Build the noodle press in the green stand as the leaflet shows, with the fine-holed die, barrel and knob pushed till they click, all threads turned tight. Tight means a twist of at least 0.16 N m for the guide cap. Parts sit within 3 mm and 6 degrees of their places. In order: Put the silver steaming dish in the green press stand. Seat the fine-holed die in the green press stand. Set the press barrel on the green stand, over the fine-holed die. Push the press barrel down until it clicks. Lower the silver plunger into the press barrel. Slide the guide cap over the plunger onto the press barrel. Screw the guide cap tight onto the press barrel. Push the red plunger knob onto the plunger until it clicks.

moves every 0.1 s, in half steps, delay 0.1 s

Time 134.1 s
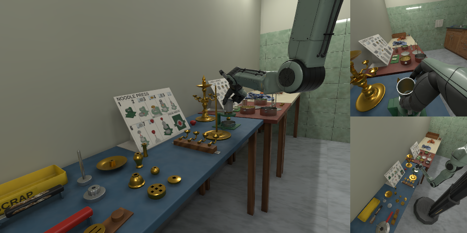C514 R579551528467575557587500550032t519521649i519589650m508554576r486551568e596510394

R501512498502502501500
R501510498
R500504500500500500500
hold
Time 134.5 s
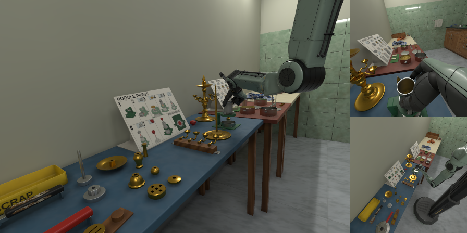C514 R579553528467575558587500549032t519521649i519589650m508554576r486551568e596510394

hold
R500504500t504541488i507461487m500500501
R500510500t506557477i510446476
R500514500t506558476i510445475
R502516501i508444474
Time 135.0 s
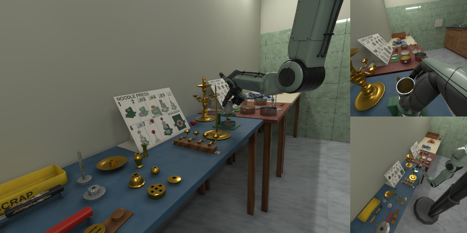C514 R579553528467574558587500550030t520522648i521589650m508554577r486551568e596510394

R503522499i510443473m500500499
R504526500i510441473
R504532500
R505534498i510441475
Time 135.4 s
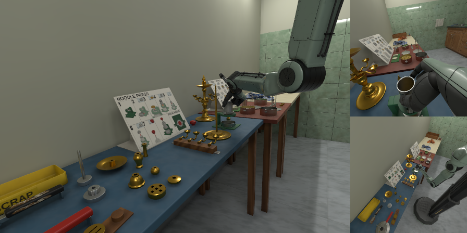C514 R578554528466574558586500551029t522525648i520593649m508554576r486551568e596510394

R505536498
R507538499
R507538499
hold
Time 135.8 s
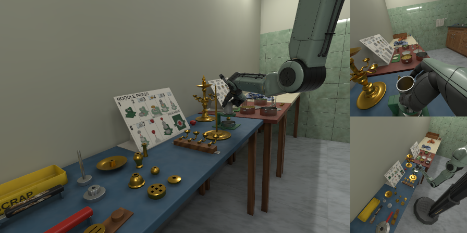C514 R578555528465573559586500551029t523526648i521593649m508554576r486551568e596510394

hold
R502520501t500529492i503467492
R499504502t499500500i500500501
R499502502t500499500i500501500
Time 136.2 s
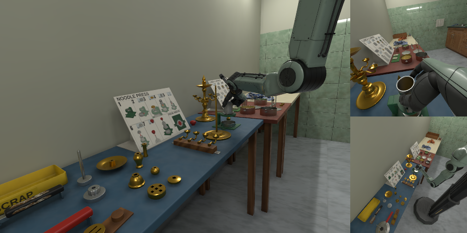C514 R578554528466574558586500551030t523524648i521593649m508554576r486551568e596510394

R499502502498502499500
R500502500500494500500t501501500i500501500
R502502501501484503500t500501500i500501500
R505502503502474505500t500497500i500504500m500500501r500500501
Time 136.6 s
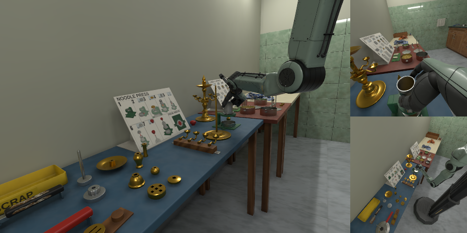C514 R578555528463574556583501555033t523523648i521596650m508554576r486551568e596510394

R508504502503468506500t498489500i499509500m500499506r500498505
R506502501503468506500t497487500m500498509r500499506
R505500503504470505500t497492500i499504500m500498509r500499506
R505500503504470505500t498498500i500499500m500500507r500499506
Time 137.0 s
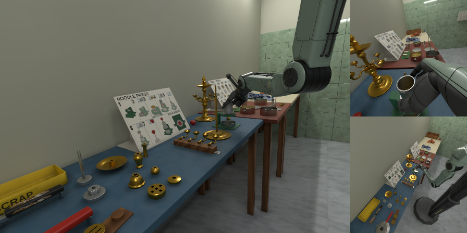C514 R578555528447571546568502573048t521511648i520604650m508552584r486550574e599510392

R505502503503472506500m500501505r500499505
R505502503503472506500i500497500r500499504
R504502502504470505500
R504502502504470505500i500498500
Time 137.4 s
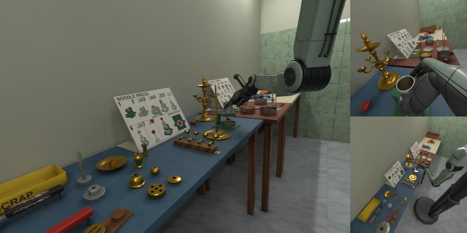C514 R579556529435568535550503587046t520512648i520601650m508553589r487549579e601510395

R503502504503468506500
R502502505503466506500
R503502506504466505500
R504502505504466505500
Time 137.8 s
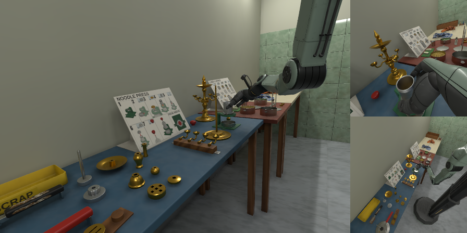C514 R579556529426564520527502596046t520512648i520600650m508553589r487549579e604508404

R503502504503466506500
R503504504503466506500
R503512504503474504500
R503522504501484503500
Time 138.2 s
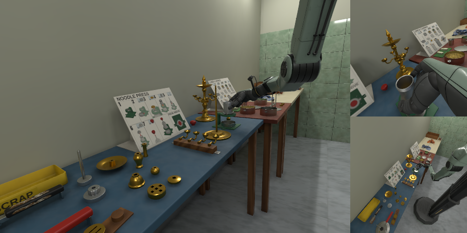C514 R580557529420560503503499600046t520512648i520600650m508553589r487549579e609503416

R502526501
R500522500
R499512497
hold
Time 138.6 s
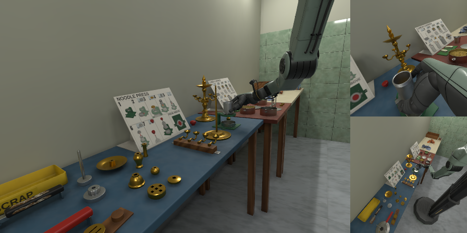C514 R580562529420560500500500600046t520512648i520600650m508553589r487549579e610502420

hold
hold
Rt500504500i500496500
Rt500506500i500494500
hold
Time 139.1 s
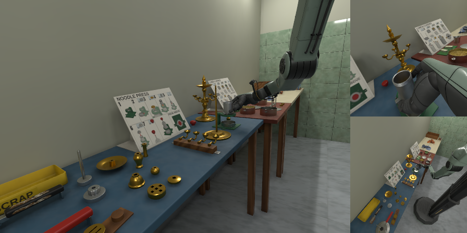C514 R580562529420560500500500600041t520515648i520597650m508553589r487549579e610502420

Rt500505500i500495500
Rt500504500i500495500
Rt500504500
Ri500501500
R500500500t500499500i500499500
Rt501521497i502479496m500500498r500500499
Rt504542488i506458487m500500496r500500496
Rt506556477i509445476
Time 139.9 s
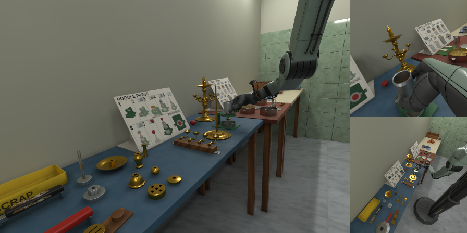C514 R580562529420560500500500600031t520522648i520590649m508553588r487549579e610502420

Ri509447477m500500496r500500496
Rt506557476i510445475m500500496r500500497
Rm500500496r500500497
Rt506554477i510443475m500500496r500501497
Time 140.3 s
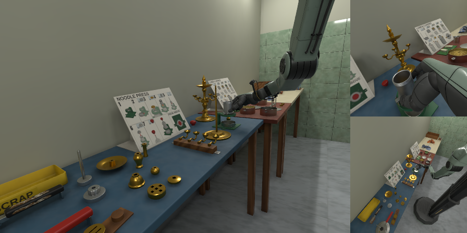C514 R580562528420560501500500600028t520525648i519592649m508553583r487549574e610502419

hold
Ri511442475m500500496r500501497
R500504504
R500510504m500501497r500501497
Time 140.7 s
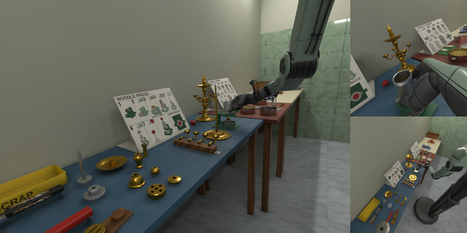C514 R580562529420560500500500600028t520525648i519592649m508553578r486550570e610502420

R500514504
R500518504
R498524504t504554477r500501499
R498528504
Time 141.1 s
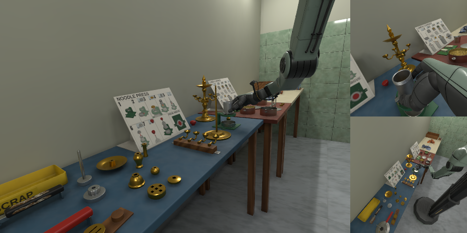C514 R580563529420559500500499600029t523525648i520591649m508554576r486551568e611501421

R496530503t502554476i509444476
R496530503
R495530502
R495532502
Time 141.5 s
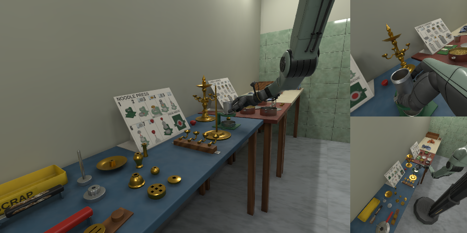C514 R580564529419559501500499600029t528524648i521590649m508554576r486551567e611500422

R494534503
hold
hold
hold
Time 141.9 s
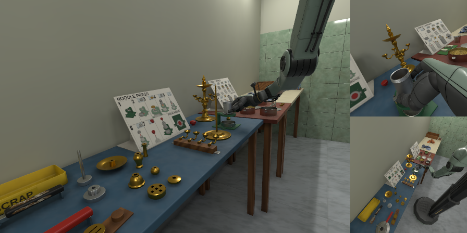C514 R580564529419559501500498600029t529524648i522590649m508554576r486551567e611500423

R493538501
R493542501
R492544502
R492544502t498555476
hold
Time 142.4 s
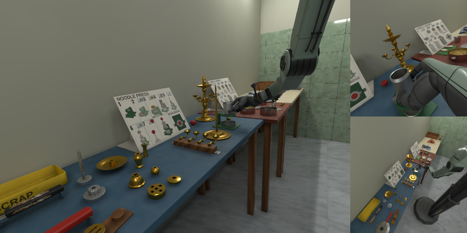C514 R581564529419558502500497600029t531524648i523590649m508554576r486551567e612499424

R490546501
hold
R490544501
hold
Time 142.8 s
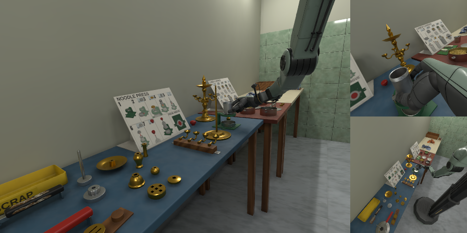C514 R581565529419558502499496600029t533524648i523590649m508554576r486551567e612499425

R489546503
hold
R490546501492502493500
hold
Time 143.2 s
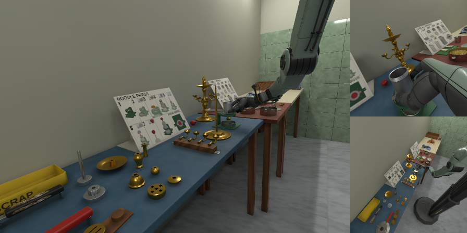C514 R581565529419558502499496600029t534524648i523590649m508554576r486551567e612499425

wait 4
R487548502
hold
hold
hold
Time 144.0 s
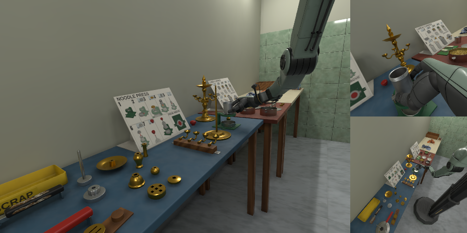C514 R581565529419558502499496600029t535524648i524590649m508554576r486551567e612499425

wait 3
R488550501
hold
hold
R488548501494502494500
R488548501497502494500
R488548501499504493500
R488546501500504496500
